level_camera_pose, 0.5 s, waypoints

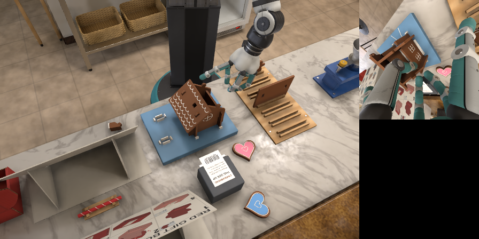R 171 740 638, -33 93 -16, 44 1 -90, 23, tips 0 -19 146, 109 -35 133, 12 16 147, -12 16 146, -113 -37 129. Base. Camera 927, -1 83 55, 100 2 0
R543685410467593484544501410023t500500500i500500500m500500500r500500500l500500500 B500500500

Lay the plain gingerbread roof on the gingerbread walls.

R551688411491599496469493405024t500501500i503499497r499501500
